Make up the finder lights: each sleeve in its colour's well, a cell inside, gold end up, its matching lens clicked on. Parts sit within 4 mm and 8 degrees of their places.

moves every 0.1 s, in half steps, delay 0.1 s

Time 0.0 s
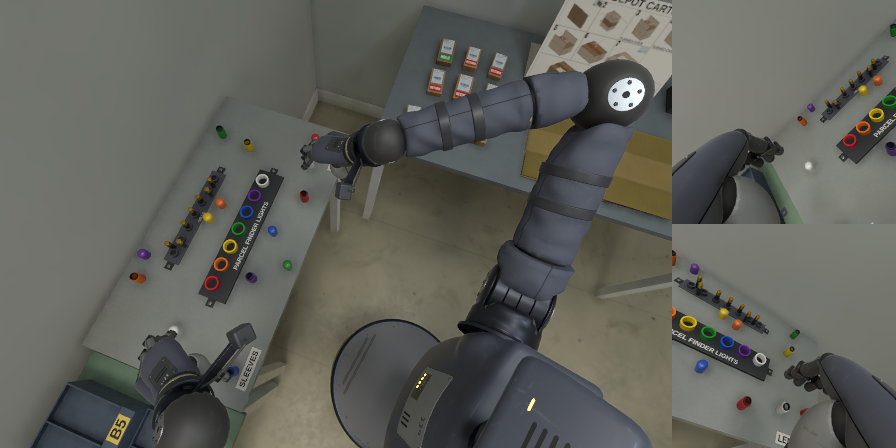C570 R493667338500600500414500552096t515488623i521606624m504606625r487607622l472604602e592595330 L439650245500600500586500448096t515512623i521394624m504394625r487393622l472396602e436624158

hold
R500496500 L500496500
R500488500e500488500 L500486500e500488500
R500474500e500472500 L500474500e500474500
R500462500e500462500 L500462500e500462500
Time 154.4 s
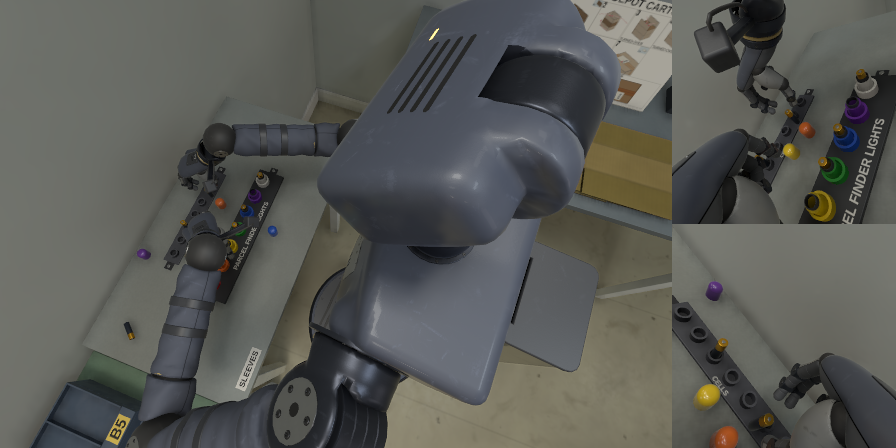C570 R408710354500600501400500502036t516522625i524572625m506572625r490540566l478539559e510673365 L426701313500600500556500417071t515511623i515395624m506456574r490459565l478460559e429653212

L481504481504492499500t500485501i500516501
L464506465510484498500t500489500i500512500
L450510453514476496500t500489500i500513500
L448512449517472495500t500488500i500513500
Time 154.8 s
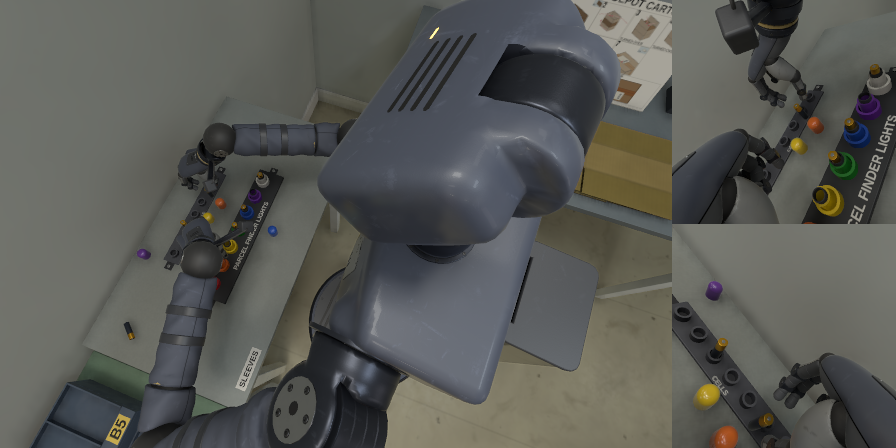C570 R408710354500600501400500502036t516522625i524572625m506572625r490540566l478539559e510673365 L419702307501600506565504425042t515493625i515416625m506456574r490460566l479461560e432652204

L450510451517470495500t500488500i500512500
L455510454517468495500t500490500i500505500
L457510460518468497500t500491500i500505500
L462510461518470497500t500501500i500503500e523498462
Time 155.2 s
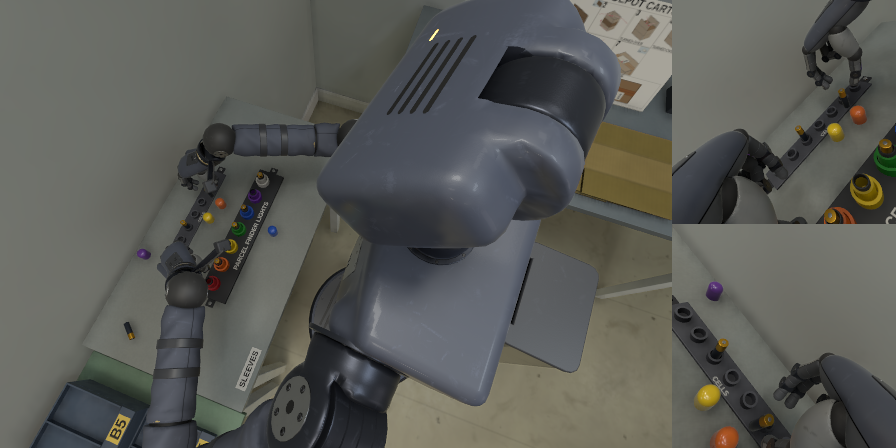C570 R408710354500600501400500502036t516522625i524572625m506572625r490540566l478539559e510673365 L409705297501598520581511443023t515480625i515427625m507456574r490460566l479461560e438653193

L462508461520470497500t501497499i501509499m500500499r500500499l500500499
L462508463519468495500t500499500i500501500m499500500r500501500l500499500
L464510463517468495500t500493499i500504499m500500499r500500499l500500499
L464508465518470497500t500499500i500498500m500500501r500500501l500500501
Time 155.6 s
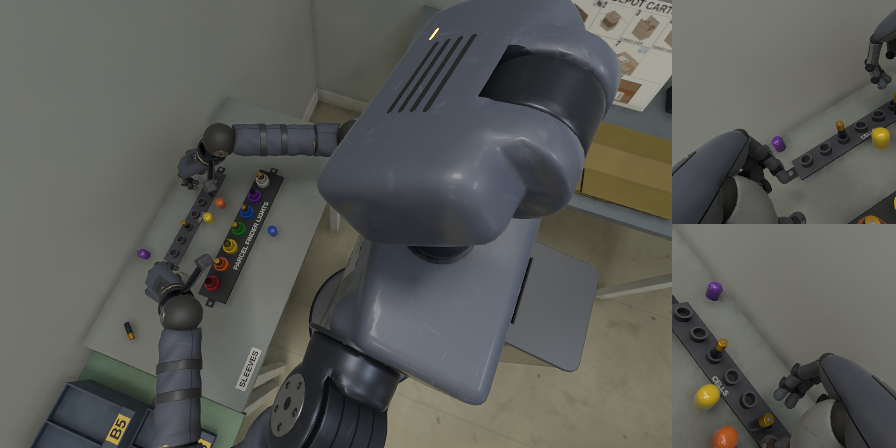C570 R408710354500600501400500502036t516522625i524572625m506572625r490540566l478539559e510673365 L400706289497594533593515465018t515477624i515432625m506456574r490460566l479461559e443653186

L466508465518470497500t500498500i500502500r500499500
L466508465517468495500t501493499i501507499m500500498r500500498l500500499
L466510465517468495500t500498500i500501500m499500500r499500500l501500500
L466510465517470495500t500502501i499496501m500500501r500500501
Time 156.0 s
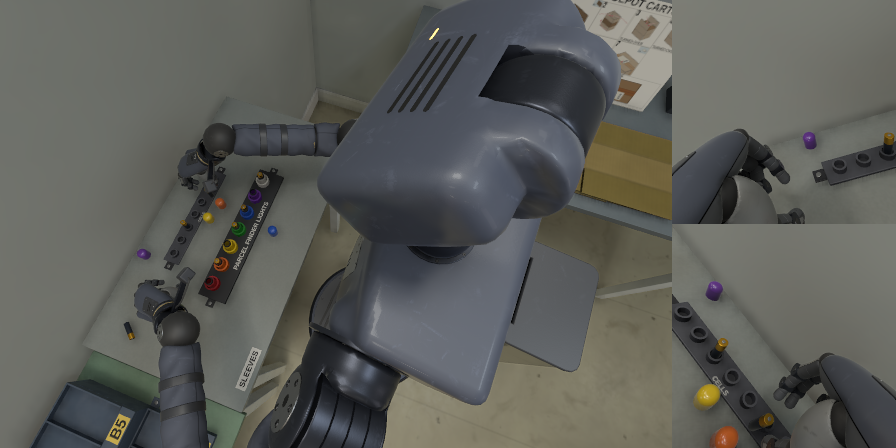C570 R408710354500600501400500502036t516522625i524572625m506572625r490540566l478539559e510673365 L394708283492590543598515487011t516472624i516436624m506456573r490460565l479461559e449655183

L467508467520470497500t499504501l500500501e519510491
L464508465518468497500
L462510463517468495500
L462510463517468495500
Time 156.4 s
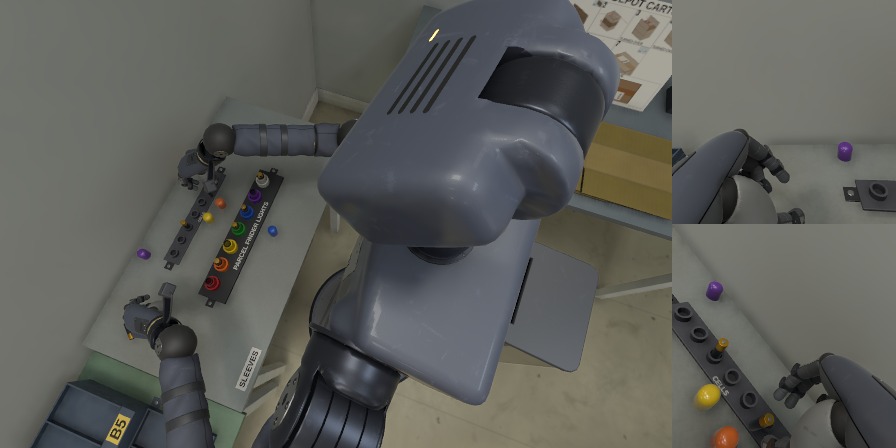C570 R408710354500600501400500502036t516522625i524572625m506572625r490540566l478539559e510673365 L386709275483583553599513512017t515476625i515431626m506456574r490460566l479461560e453658181

L462510461518470497500
L457512458518470497500
L455516456517468495500
L450522453517470495500e511514508
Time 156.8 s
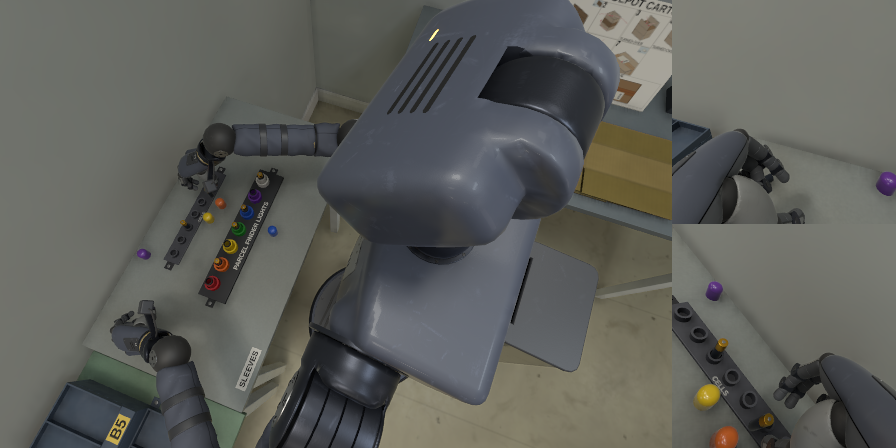C570 R408710354500600501400500502036t516522625i524572625m506572625r490540566l478539559e510673365 L376712266473576559593507535017t515476625i515431626m506456575r490460566l479461560e458662182

L450528453516474498500e508512511
L462528465510482498500
L481526481506490499500
L493516493502496500500
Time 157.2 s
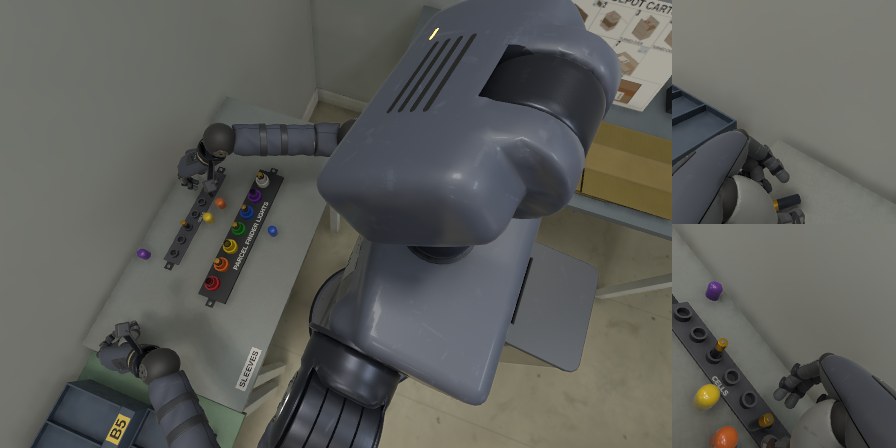C570 R407710354500600501400500502036t516522625i524572625m506572625r490540566l478539559e510673365 L367717258464571561586500550017t515476625i515431626m506456575r490460566l479461560e459664184

hold
hold
hold
L500504500t500498500i500502500
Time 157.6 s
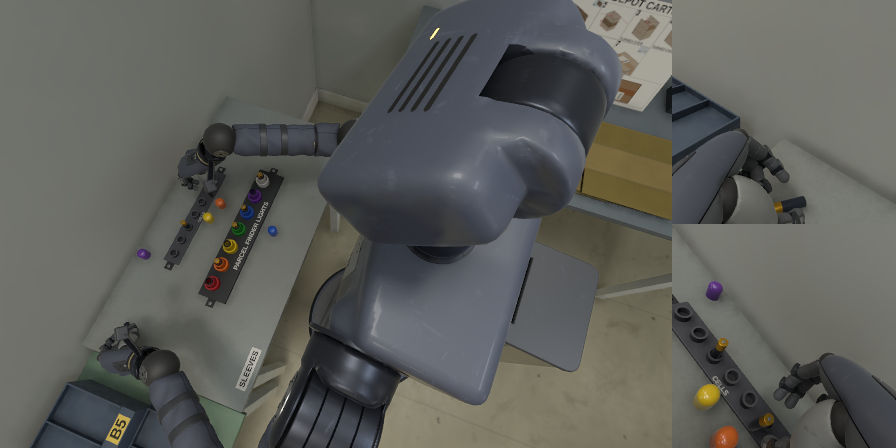C570 R408710354500600501400500502036t516522625i524572625m506572625r490540566l478539559e510673365 L367719257464571561586500551017t515476625i515431626m506456575r490460566l479461560e459665185

L500512500
L500520500
L500524500500502500500
L500524498
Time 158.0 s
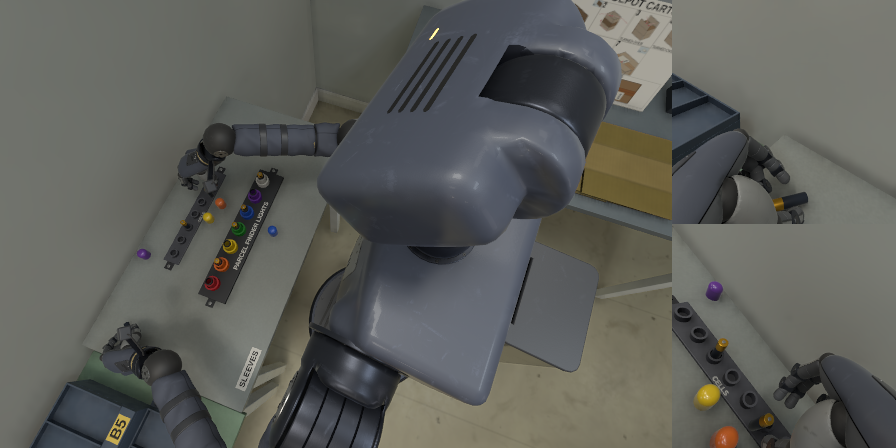C570 R408710354500600501400500502036t516522625i524572625m506572625r490540566l478539559e510673365 L367723257464571561586500551014t515474625i515432626m506456574r490460566l479461560e460666186

L500520500
L500514500
L500508500
L500504500
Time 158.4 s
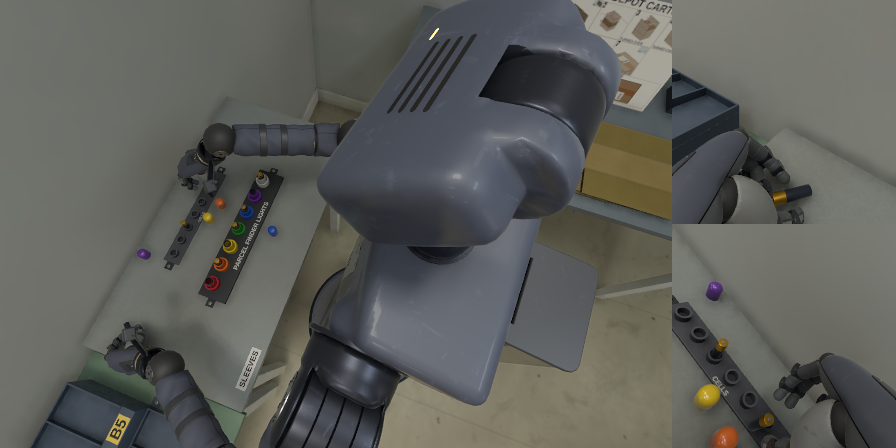C570 R408710354500600501400500502036t516522625i524572625m506572625r490540566l478539559e510673365 L367726257464571561586500551014t516474625i515432626m506456574r490460566l479461560e460668188

hold
hold
Lt499495500i500506500
L500500500
Lt499494500i500507500
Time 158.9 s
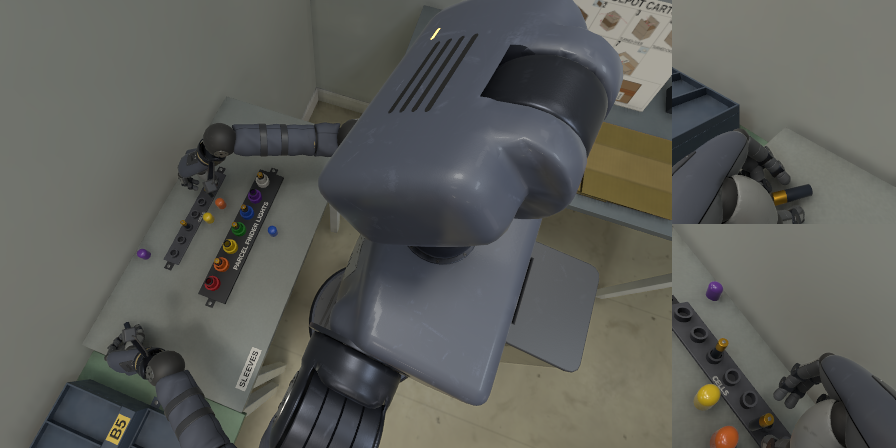C570 R408710354500600501400500502036t516522625i524572625m506572625r490540566l478539559e510673365 L367726257464571561586500551009t516471625i515436626m506456574r490460566l479461560e460668188

Lt499494500i500507500
Lt499494500i501507500
Lt499494499i501507499
Lt499496499i501505499
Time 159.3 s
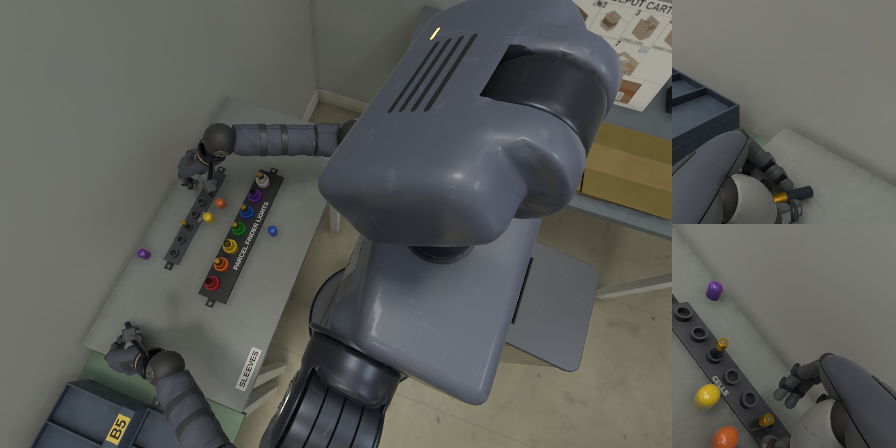C570 R408710354500600501400500502036t516522625i524572625m506572625r490540566l478539559e510673365 L367726257464571561586500551002t516467625i516442626m506456574r490460566l479461560e460668188

Lt500492497i502508497m500500498r500500498l500500498
Li501508497m500500497r500500497l501500497
Lt500493498i501506498m500500497
Lm500500497r500500497l501500497
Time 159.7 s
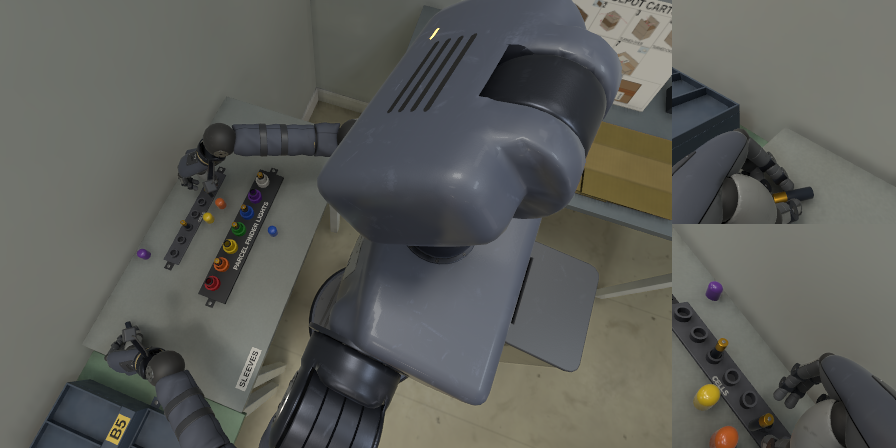C570 R408710354500600501400500502036t516522625i524572625m506572625r490540566l478539559e510673365 L367726257464571561586500551001t516466625i516443626m506456572r490460564l479461557e460668188

Lm500500497r500500497
Lm500500497l500499498
hold
Lm500500498r500499499l500499499
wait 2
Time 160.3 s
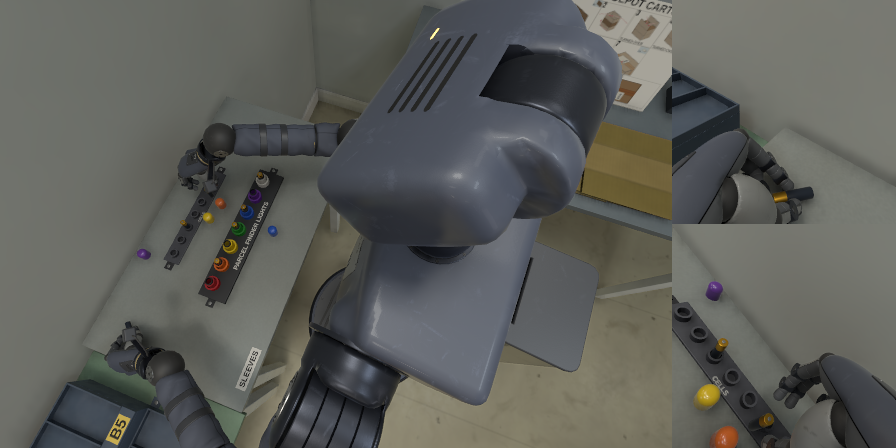C570 R408710354500600501400500502036t516522625i524572625m506572625r490540566l478539559e510673365 L367726257464571561586500551002t516466625i516443626m507456567r491459560l479460554e460668188

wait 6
L500496500
L500488500
L500476500
L498464500496500501500e485480482
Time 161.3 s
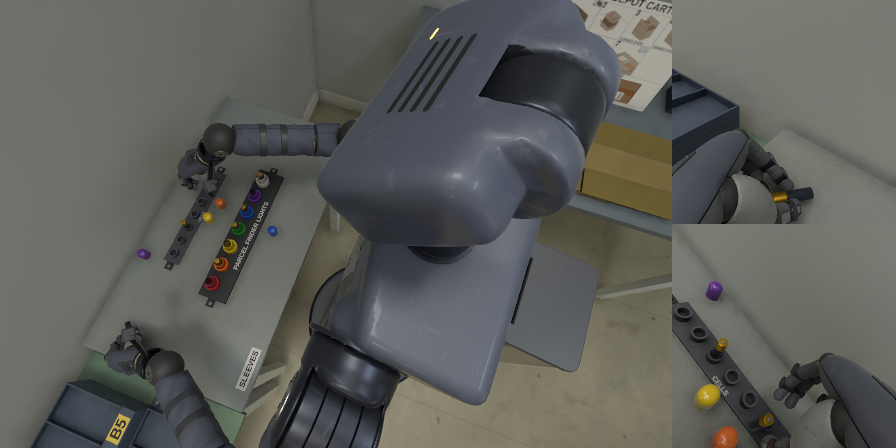C570 R408710354500600501400500502036t516522625i524572625m506572625r490540566l478539559e510673365 L366723257464571561586500551001t515466625i516443626m507456567r491459560l479460554e460667187

L497454505492504501500t502494498r499499499
L495458507486508500500
L493474509476512500500
L492488511467516499500
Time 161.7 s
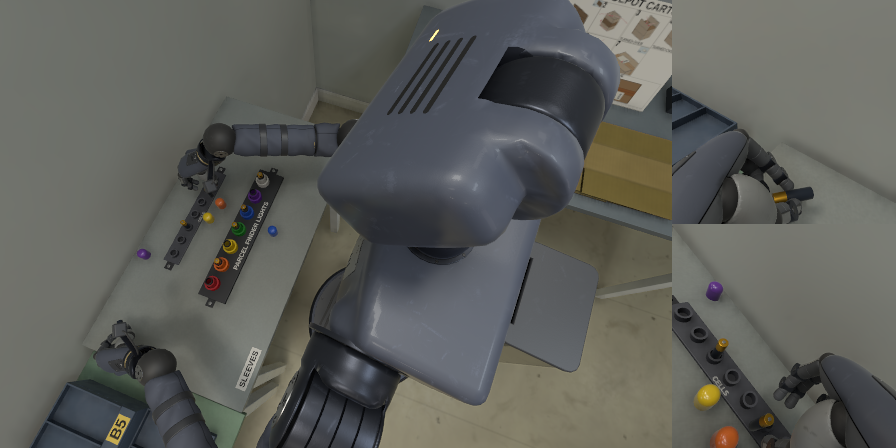C570 R408710354500600501400500502036t516522625i524572625m506572625r490540566l478539559e510673365 L366716258466576556588504547002t516466624i516443626m507456567r490458560l479460554e455661184

L492492511465518499500
L493494509466518501500
L493496509466516501500
L494496511467516499500
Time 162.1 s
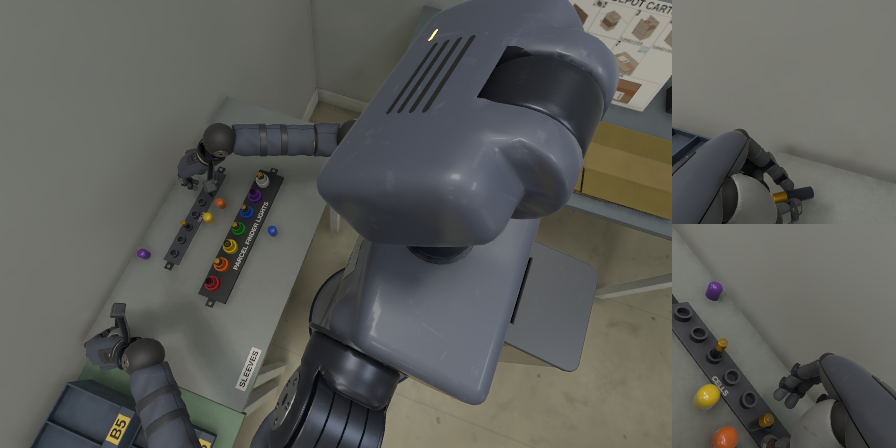C570 R407710354500600501400500502036t516522625i524572625m506572625r490540566l478539559e510673365 L364715259473588539593514533002t516466624i516443626m507456567r490458560l479460554e448658187

L496496511467516499500
L496498511466516501500
L496498511466516501500e473488522
L493498509468516501500
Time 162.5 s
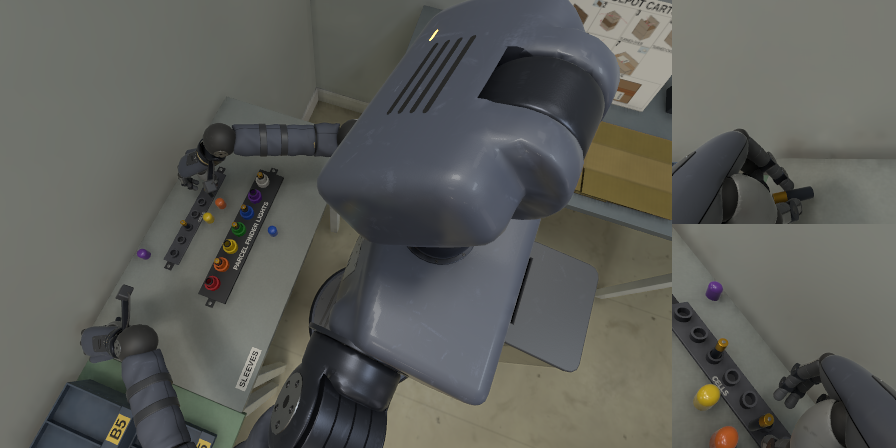C570 R408710354500600501400500502036t516522625i524572625m506572625r490540566l478539559e510673365 L363715261477595518596520517002t516466624i516443626m507456567r490458560l479460554e442656191

L493498509468516501500
L496500511465518499500
L496500511465518499500
L495500509468516501500
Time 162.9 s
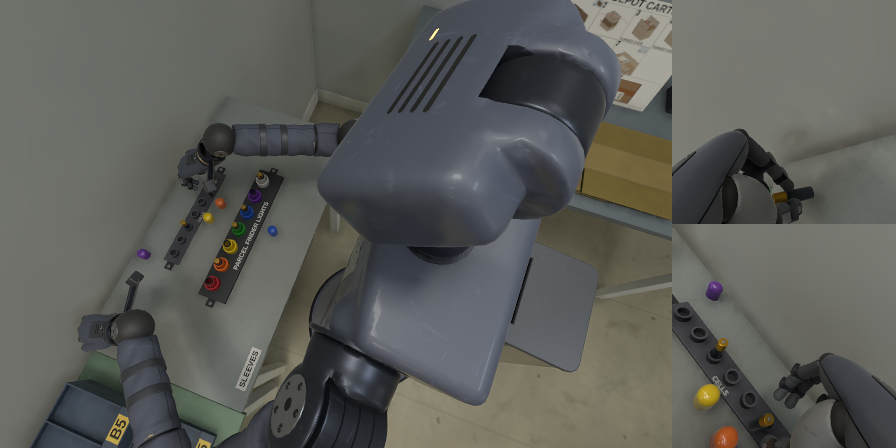C570 R408710354500600501400500502036t516522625i524572625m506572625r490540566l478539559e510673365 L362715262478598497598522499002t516466624i516443626m507456567r490458560l479460554e438655196

L498500510468516501500
L498500510466516501500
L495502509466516501500
L496502511468516501500
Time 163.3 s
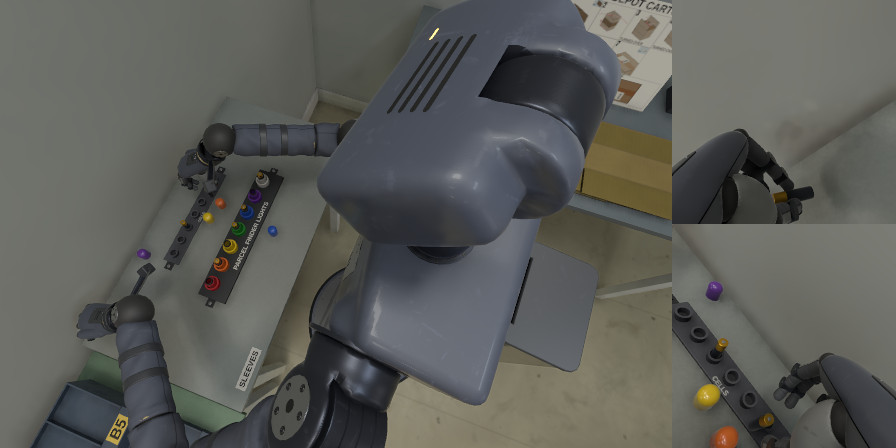C570 R408710354500600501400500502036t516522625i524572625m506572625r490540566l478539559e510673365 L361715263476594475596520482002t517466624i516443626m507456567r490458560l479460554e434655202

L497502509467516499500
L496502511465516499500
L496504511466516501500
L496506511468516501500e486494530
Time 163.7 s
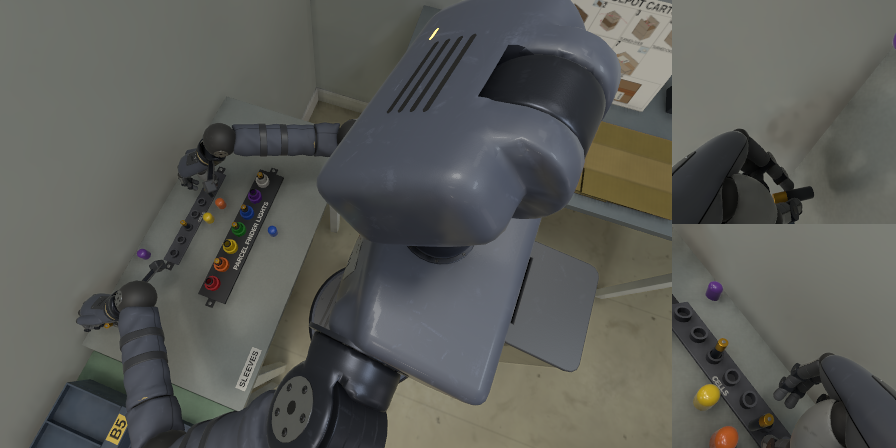C570 R408710354500600501400500502036t516522625i524572625m506572625r490540566l478539559e510673365 L360715265473585455593512466002t517466624i516443626m507456567r490458560l479460554e431654209

L496506511468516501500
L496508511470516501500
L495514509474514500500
L497512505482508501500
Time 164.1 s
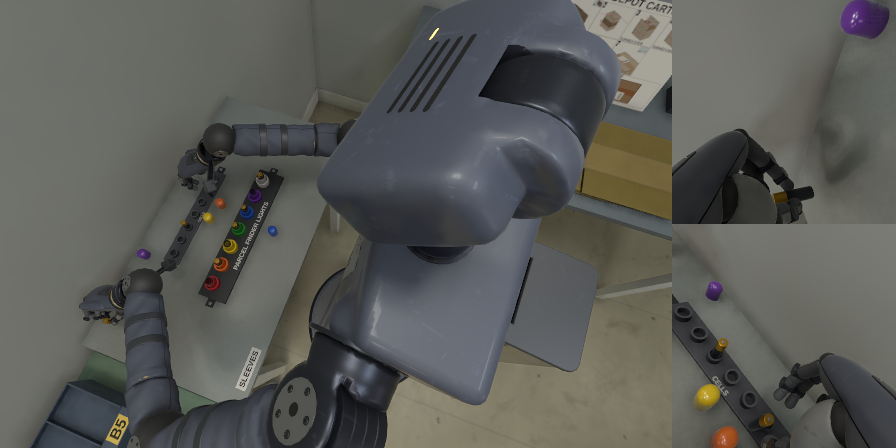C570 R408710354500600501400500502036t516522625i524572625m506572625r490540566l478539559e510673365 L358717266466573440588503453002t517466624i516443626m507456567r490458560l479460554e429654216

hold
hold
hold
L500504498504500499500
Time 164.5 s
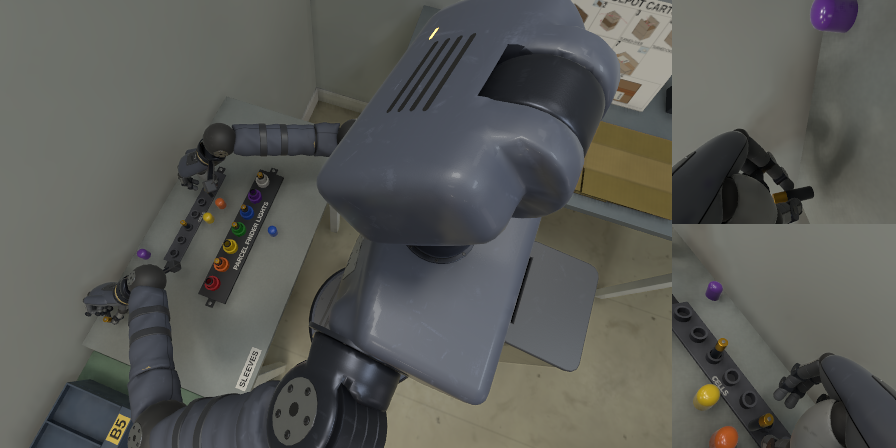C570 R408710354500600501400500502036t516522625i524572625m506572625r490540566l478539559e510673365 L358718267465569437587500451002t517466624i516443626m507456567r490458560l479460554e429654217

L500510498506500499500
L500512498
L500514500
L502512500
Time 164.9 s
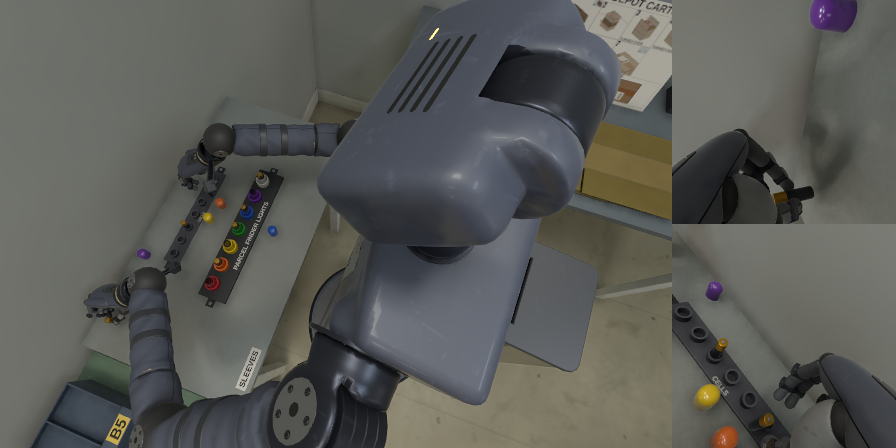C570 R408710354500600501400500502036t516522625i524572625m506572625r490540566l478539559e510673365 L358720266465571439587501451002t517466624i516443626m507456567r490458560l479460554e430655217

L502508502
hold
hold
hold
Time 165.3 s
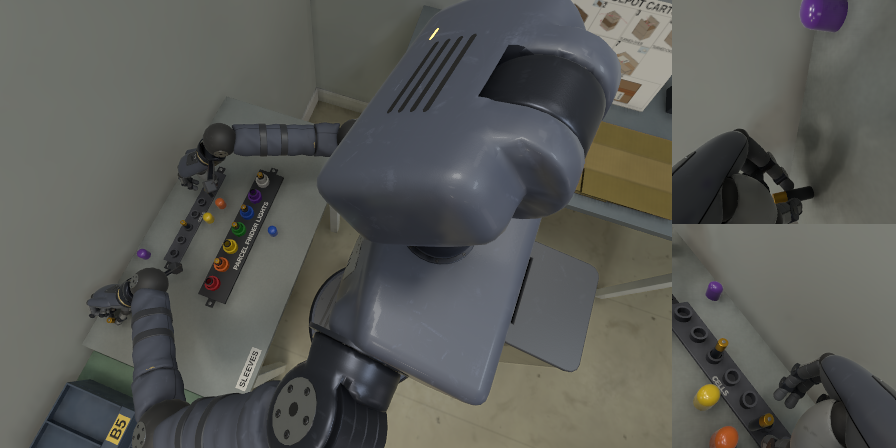C570 R408710354500600501400500502036t516522625i524572625m506572625r490540566l478539559e510673365 L358721266465571439587501451002t517466624i516443626m507456567r490458560l479460554e430655217

Lt500497499i500503499
L500498500t501500500i500501500
Lt500501500i500498500
L500500500t500503500i500497500
Lt500504500i500496500
